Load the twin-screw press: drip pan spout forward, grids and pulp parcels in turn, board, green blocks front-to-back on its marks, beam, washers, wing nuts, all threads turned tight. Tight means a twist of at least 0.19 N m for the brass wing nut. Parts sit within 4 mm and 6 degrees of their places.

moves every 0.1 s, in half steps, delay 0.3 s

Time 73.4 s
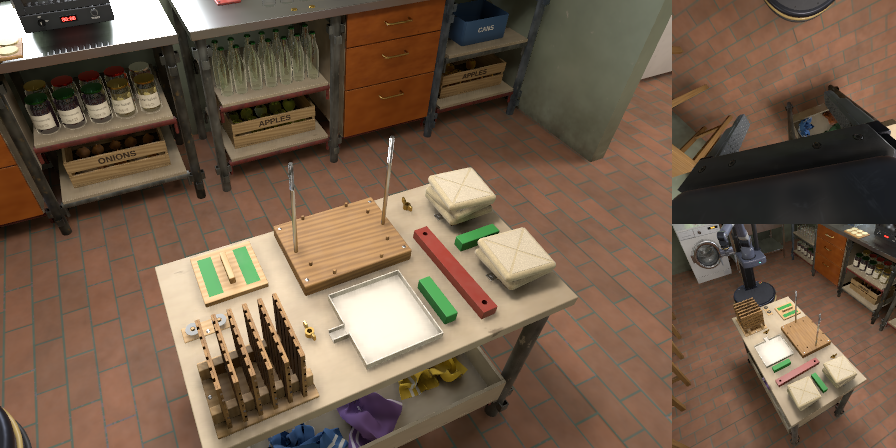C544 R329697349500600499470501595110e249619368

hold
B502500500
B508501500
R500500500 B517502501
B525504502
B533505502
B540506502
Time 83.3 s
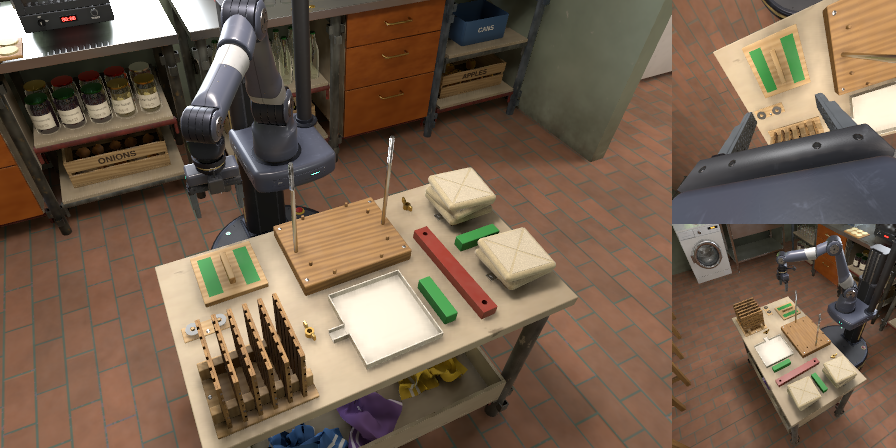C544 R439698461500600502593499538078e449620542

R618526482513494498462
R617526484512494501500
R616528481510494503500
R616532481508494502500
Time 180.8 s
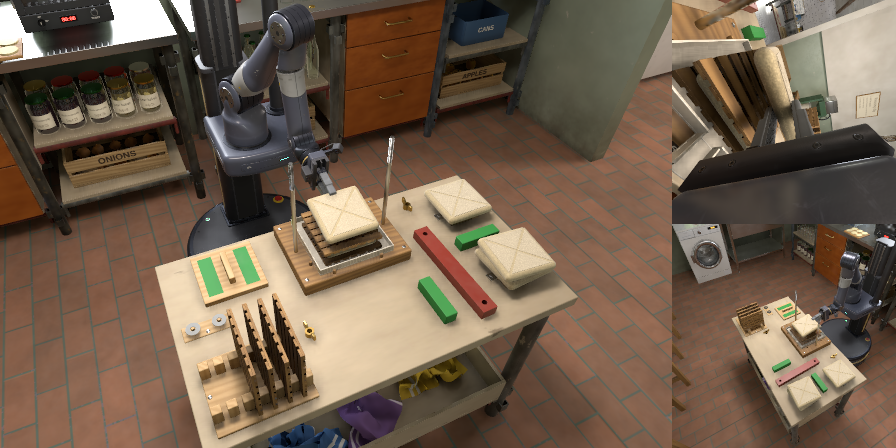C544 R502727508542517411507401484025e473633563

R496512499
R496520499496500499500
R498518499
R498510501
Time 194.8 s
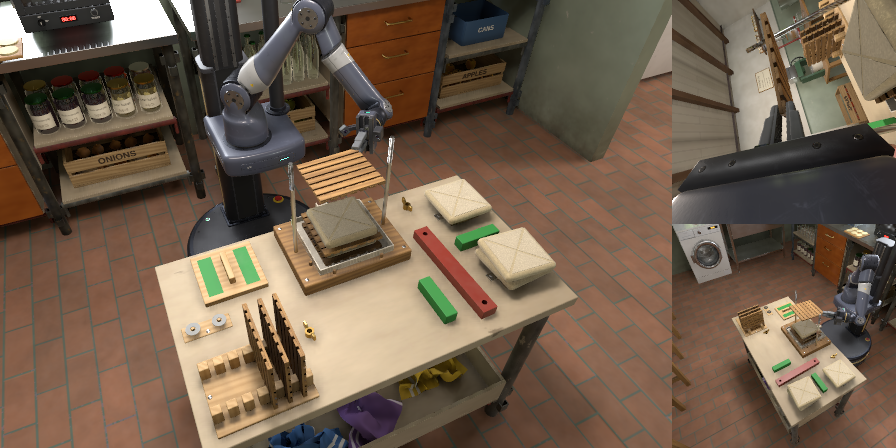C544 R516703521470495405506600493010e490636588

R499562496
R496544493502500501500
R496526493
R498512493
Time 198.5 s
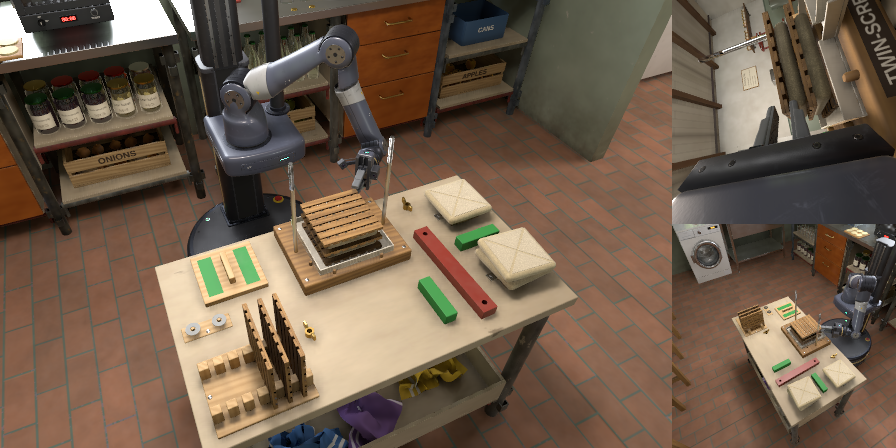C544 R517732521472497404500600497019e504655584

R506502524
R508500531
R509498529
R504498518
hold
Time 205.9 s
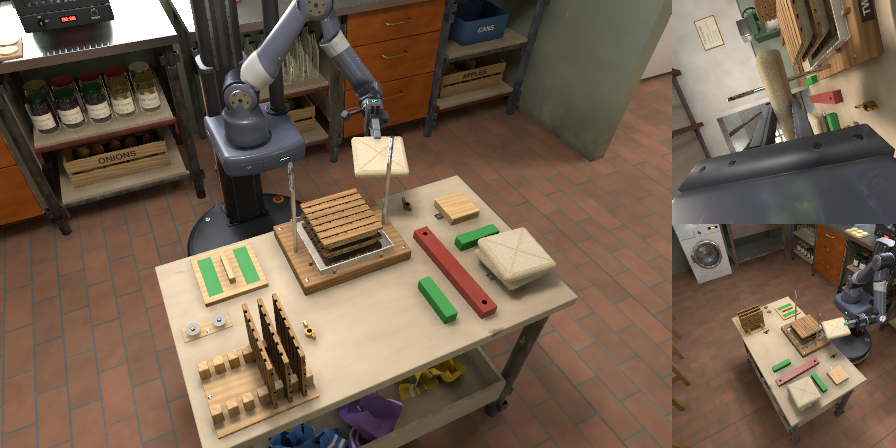C544 R528710553507512401499599512025e482628608

R436482428495488497500
R449490418498482501500
R462502416498476506500
R474512419500472508500
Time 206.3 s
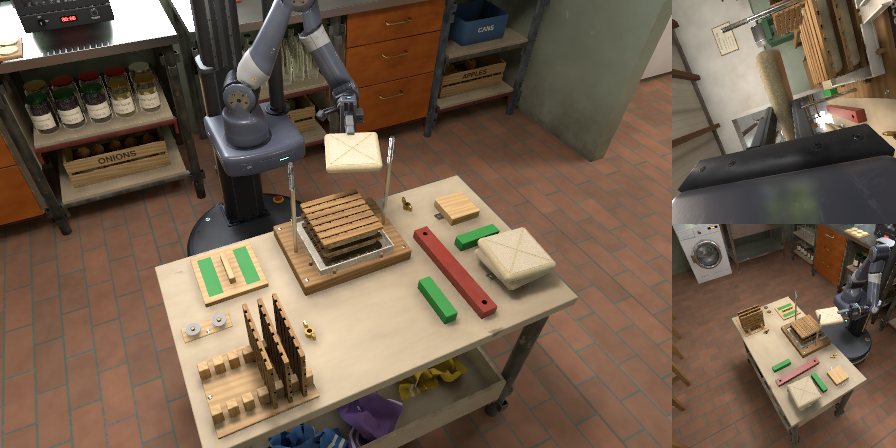C544 R510704543509507401504600507025e472621600

R483522421504472509500
R486528426506474508500
R488534435505480503500
R490538444506486500500
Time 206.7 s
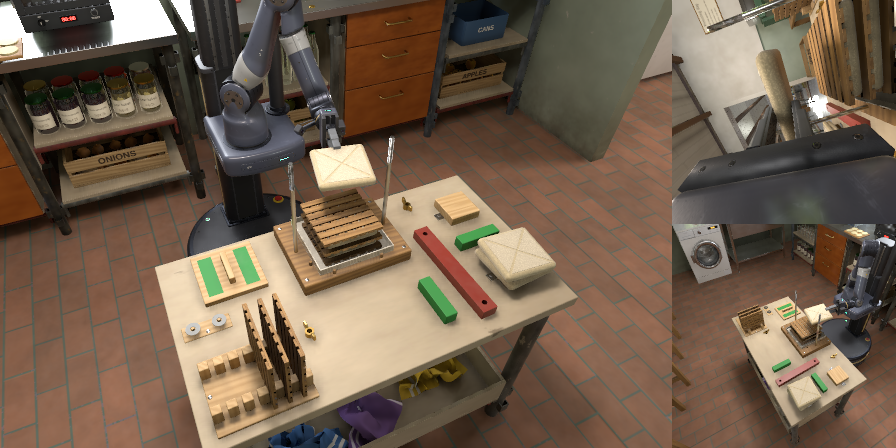C544 R503707522532510406496599510025e464619587

R495536457505492497500
R500528469501496496500
R502520484
R500510492
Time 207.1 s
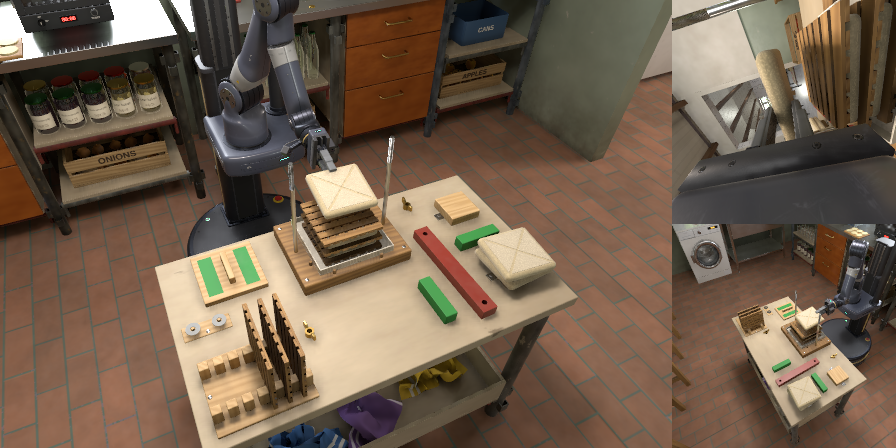C544 R501714511542517411492599515025e463622573

R499502498
hold
hold
hold
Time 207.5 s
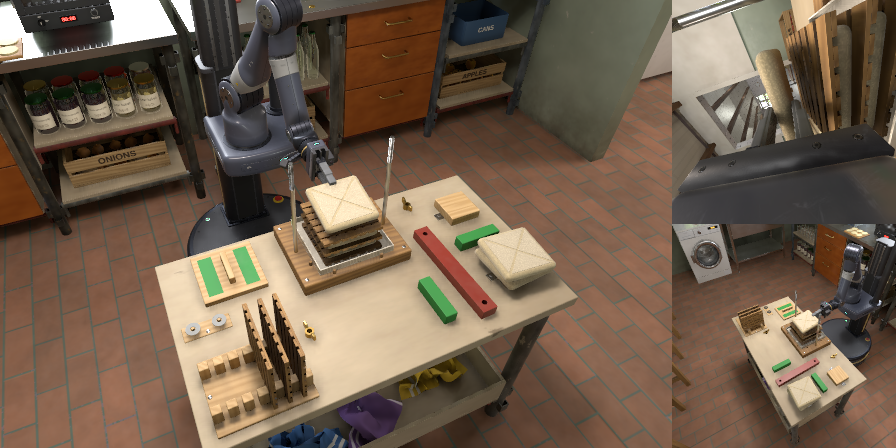C544 R502719507543517411493599516025e465625569

R499500502497500497500
R499504502495500497500
R499512502
R498518501496500499500
R498516499
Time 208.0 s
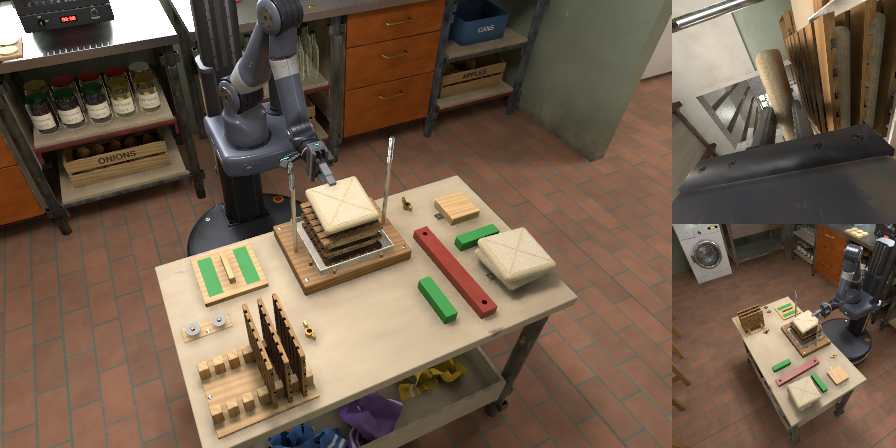C544 R502719508543516411494599515025e467627568

R498510499
R498502499
hold
hold
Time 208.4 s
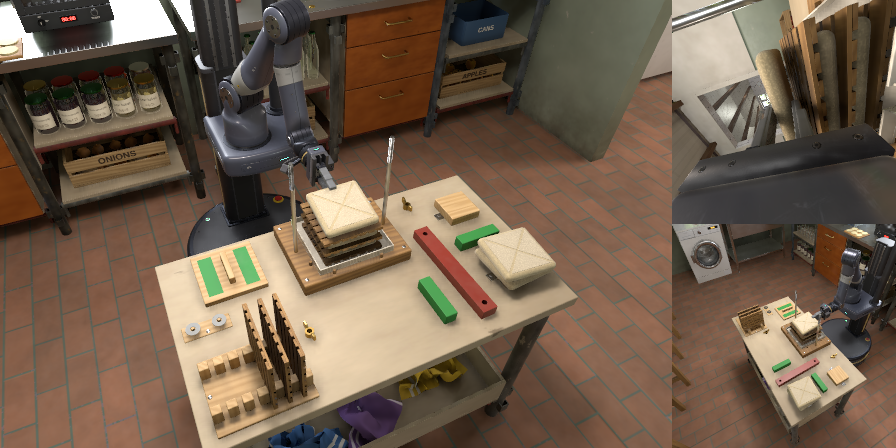C544 R502723508543515411494599514025e470630565

R499498502500500500514
hold
R498498501
hold
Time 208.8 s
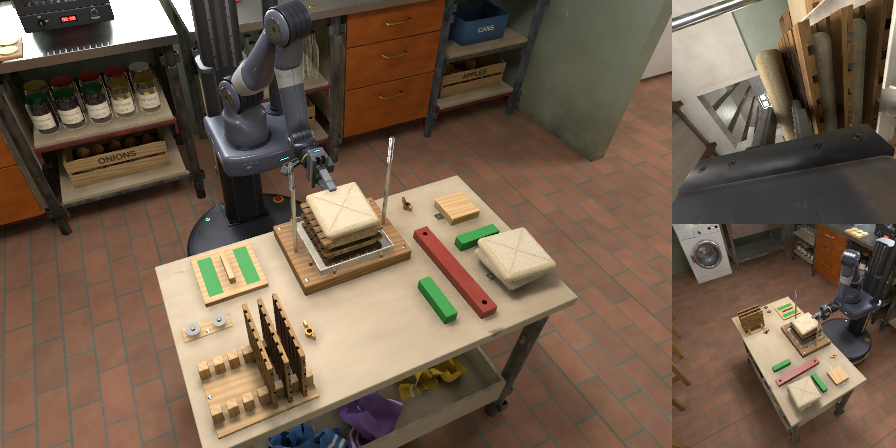C544 R502724508543516411494599514025e470630565

hold
hold
R498498499507500504500
R501500498516502508500
R501500496526502511500
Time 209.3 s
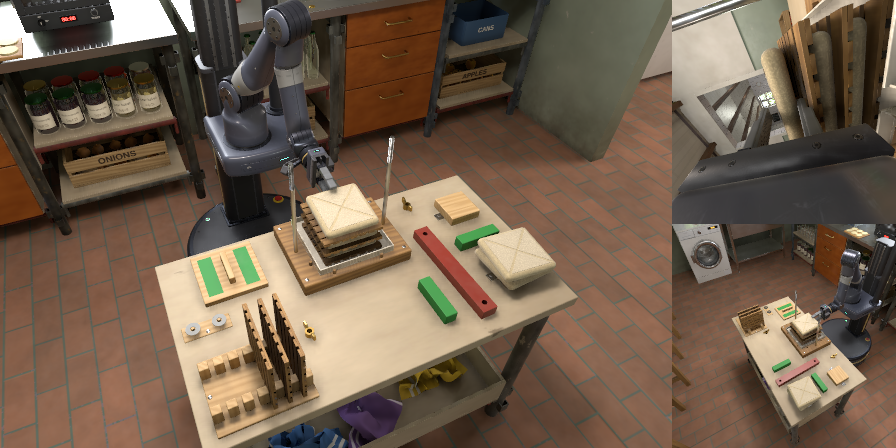C544 R502724508543516411494599514039e471630564

R501500496531500514500
R499500496533500517500
R499502498535500517500
R497502503529500514500
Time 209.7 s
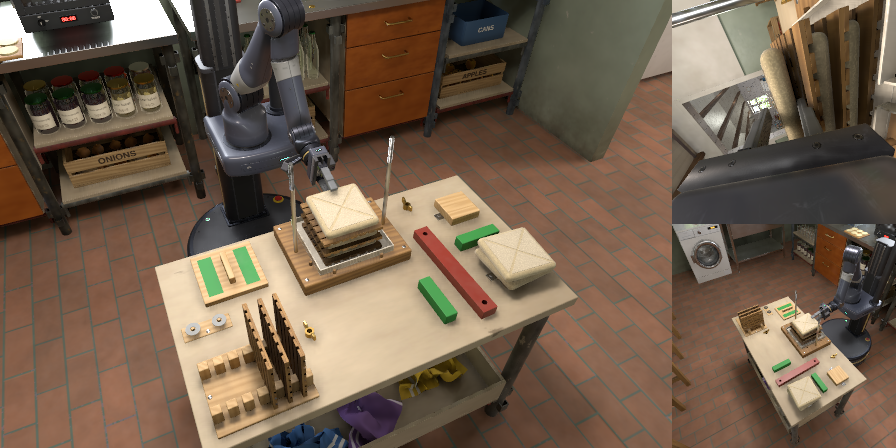C544 R502724507541531414487595529039e462622572

R496500509522500510500
R491500518513500505500
R488498524
R487494528
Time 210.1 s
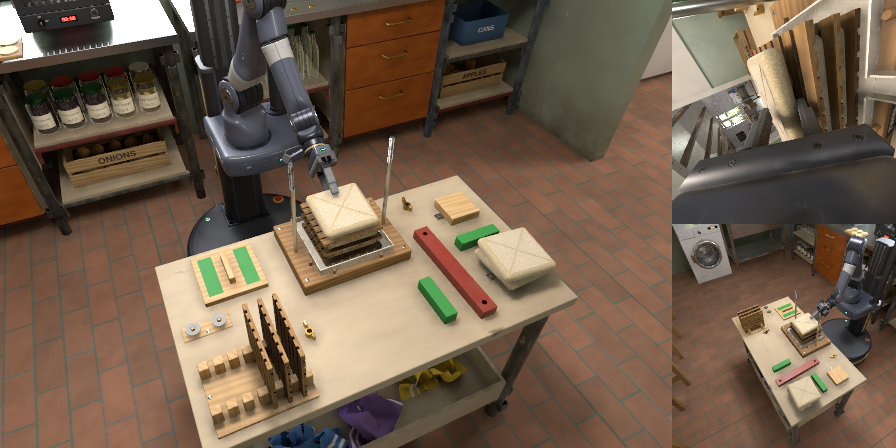C544 R502725507536555424476584550039e453617578

R486490529500500500500
R487486528
R486482521
R493486511
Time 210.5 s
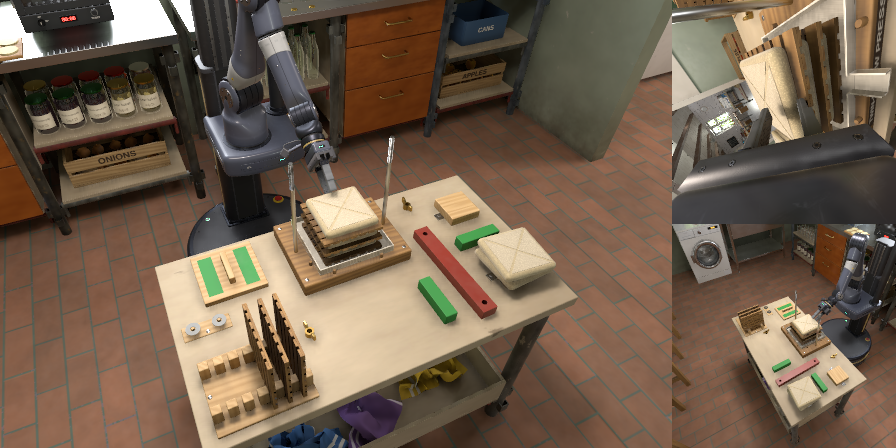C544 R500724512535558427475581553039e450615582

R497496503
hold
hold
R494494498500502500485
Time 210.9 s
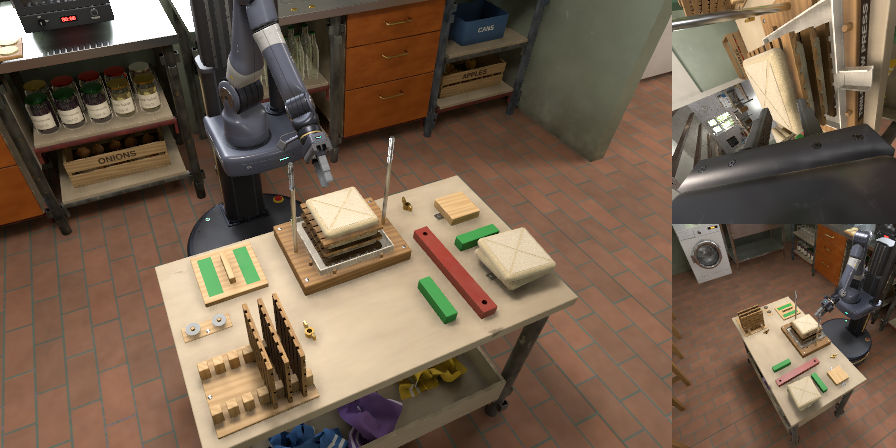C544 R498721516535558427475581553039e447613586

R488488497501504498500
R477482486501514498500
R462478470501524498500
R444476452503534497500
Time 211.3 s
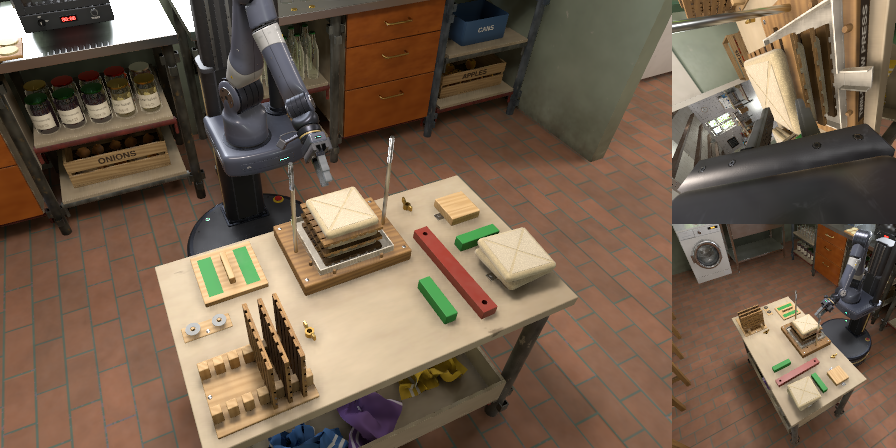C544 R497720516534558426476581553026e445613587

R431480441507542496500
R425486433512548493500
R420488425515552489500
R419490423516550486500
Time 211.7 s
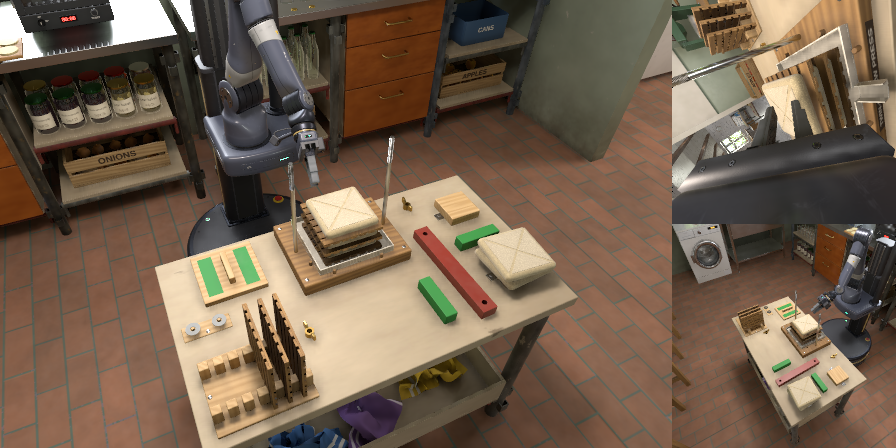C544 R486716506517560422492580559024e442612588

R420492419515548481500
R420492417514546479500
R419490413512544478500
R424490412510540476500
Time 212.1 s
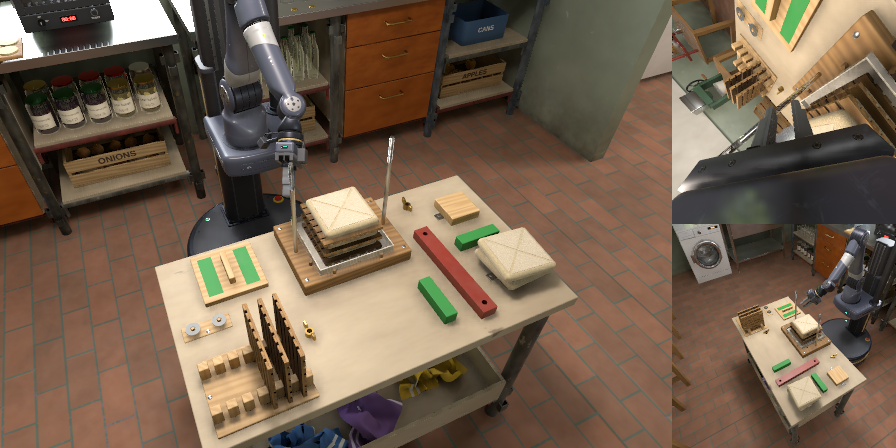C544 R469713488496568427524572565024e440613582

R431494408510538471500
R451496404509532467500
R472496402508528463500
R500496397505520456500
